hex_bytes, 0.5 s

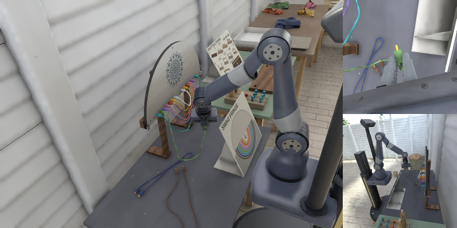R 80 784 982, 6 95 31, 99 -2 -12, 13. Base. Camera 1040, -6 57 82, 99 10 0

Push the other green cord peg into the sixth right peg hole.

CB88016CC9E77DE3FCFFF800800800
